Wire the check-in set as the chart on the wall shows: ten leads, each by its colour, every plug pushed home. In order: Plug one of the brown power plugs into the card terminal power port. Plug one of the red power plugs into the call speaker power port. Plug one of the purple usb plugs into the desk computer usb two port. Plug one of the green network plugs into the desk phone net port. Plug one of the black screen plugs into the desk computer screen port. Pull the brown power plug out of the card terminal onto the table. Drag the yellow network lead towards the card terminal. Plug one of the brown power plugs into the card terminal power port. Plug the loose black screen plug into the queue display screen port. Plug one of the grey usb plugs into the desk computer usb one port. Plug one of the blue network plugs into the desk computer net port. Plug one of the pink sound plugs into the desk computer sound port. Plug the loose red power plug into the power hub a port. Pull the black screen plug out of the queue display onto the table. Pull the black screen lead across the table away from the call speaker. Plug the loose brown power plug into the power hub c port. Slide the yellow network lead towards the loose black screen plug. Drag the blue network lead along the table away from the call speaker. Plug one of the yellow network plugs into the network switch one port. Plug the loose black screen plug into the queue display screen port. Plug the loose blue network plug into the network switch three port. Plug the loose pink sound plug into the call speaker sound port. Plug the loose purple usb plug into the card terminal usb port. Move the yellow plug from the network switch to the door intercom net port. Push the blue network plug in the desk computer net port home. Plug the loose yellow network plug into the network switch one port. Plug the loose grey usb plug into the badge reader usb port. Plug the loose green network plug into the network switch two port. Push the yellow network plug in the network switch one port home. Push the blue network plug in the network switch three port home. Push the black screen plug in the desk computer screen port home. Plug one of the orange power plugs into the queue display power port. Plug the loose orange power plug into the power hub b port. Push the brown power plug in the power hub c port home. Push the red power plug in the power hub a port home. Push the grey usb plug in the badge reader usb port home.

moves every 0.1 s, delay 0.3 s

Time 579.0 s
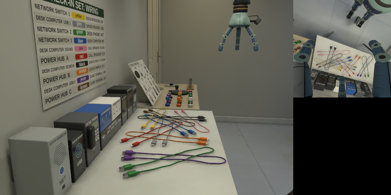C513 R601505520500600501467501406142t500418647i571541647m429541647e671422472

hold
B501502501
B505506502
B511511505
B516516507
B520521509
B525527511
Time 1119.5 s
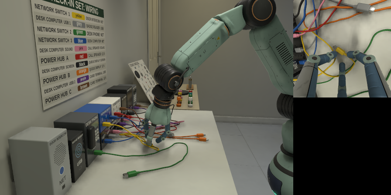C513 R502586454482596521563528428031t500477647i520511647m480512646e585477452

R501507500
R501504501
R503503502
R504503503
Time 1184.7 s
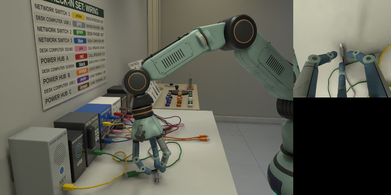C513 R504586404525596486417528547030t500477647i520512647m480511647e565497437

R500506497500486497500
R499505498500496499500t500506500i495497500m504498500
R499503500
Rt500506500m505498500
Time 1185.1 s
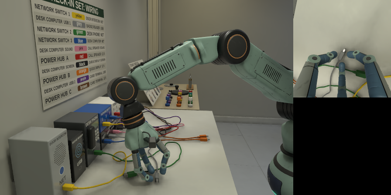C513 R503589401534594499406534504030t500477647i520512647m480511647e560506432

Rt500506500i495497500m505498500
Rt500501500i499500500m505497500
Rt500504498i496498498m503498498
Rt500507496i493495496m505495496
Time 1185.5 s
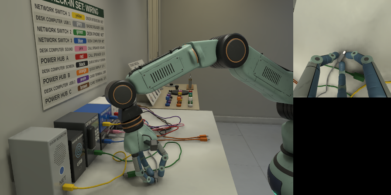C513 R503590401534594499406534503021t500482647i516509647m484509647e559506432

Rt500511495i490493494m508494495
Ri490493494m510493494
hold
R499501500i490493494
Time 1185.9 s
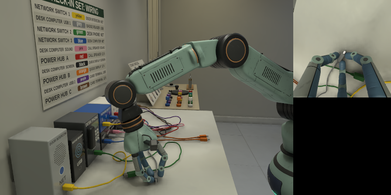C513 R503590401534594499406534504016t500484647i514509646m487509646e559506432

hold
R499501500
hold
hold
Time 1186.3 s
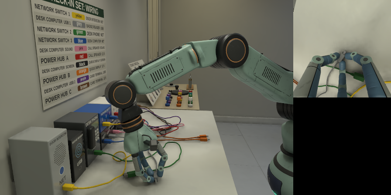C513 R503590401534594499406534504016t500485647i513509646m487509646e559507432

Ri496494498m504494498
R499501500500500499500
R498501500500500493500i498493498m502494498
R497501499500500487500
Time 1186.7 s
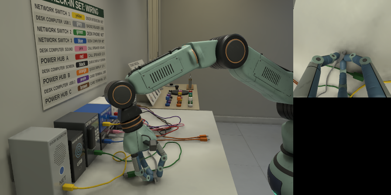C513 R503590401534594499406534504010t500485647i508508644m492508644e559507431

R496501500499500486500i499493498m501493498
R497501501499500488500i496494497m504494497
R499500501500500493500
hold
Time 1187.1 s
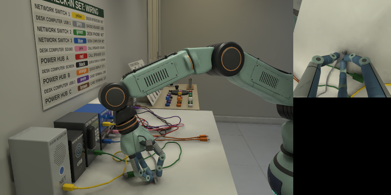C513 R502590401546589498411546503010t500484647i508508644m492508644e553520430

hold
hold
R498500500500500505500
R497499501500500509500t500506497i499496498m501496498
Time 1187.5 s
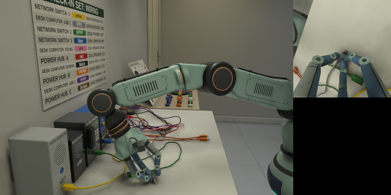C513 R502590401553585498415553503010t500484647i508508644m492508644e551526429

R498498501500500509500t500501499i505499501m495499501
R497498500500500508500t500497500i509501502m491501502
R496498500500500507500t500497500i509502503m491502503
R495498500500500506500t500497500i508502502m492502502
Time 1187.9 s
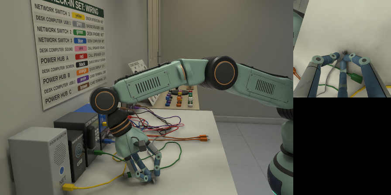C513 R501590402544590498411545503011t500484647i509508644m492508644e554518430

R495499500501500505500t500499500i503501501m496501501
R495501501501500504500m499500500
R496501500500500504500i499500500m501500500
R496501500500500505500
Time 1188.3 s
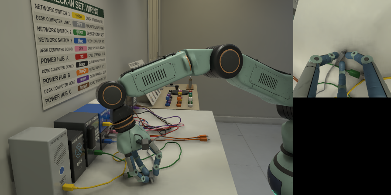C513 R499589402537593498407537503024t500480647i518510647m483510647e556513431

R498501500500500504500
R498500500500500503500
R499498500
R500497500
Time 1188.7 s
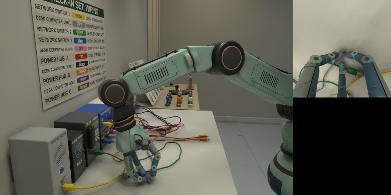C513 R497590402531595499405531503024t500480647i517510647m483510647e557510431

R500498500
hold
hold
R500498500500500508500
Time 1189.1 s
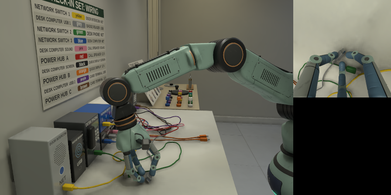C513 R497589402529596499404529504024t500480647i517510647m483510647e558509431

R500496499501500515500
R501494499501500518500
R500495499500500518500
R500496500500500517500
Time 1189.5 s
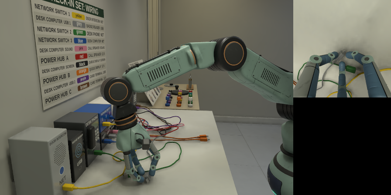C513 R496589402521598499402521504024t500480647i517510647m483510647e562502432

R500496499500500514500
R500498499500500508500
hold
hold
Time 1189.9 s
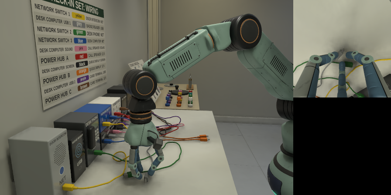C513 R495587401496600500400496504024t500480647i517510647m483510647e572490435

hold
R499500503500503489500
R498502505499505477500
R496504503498507472500
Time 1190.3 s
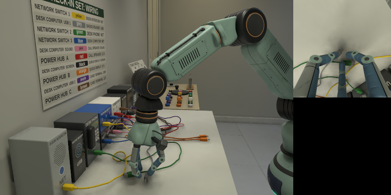C513 R495587401491600500400491504024t500480647i517510647m483510647e573489435

R496505500497508472500
R498504500497506477500
R501503500497503482500
R505501499498500489500
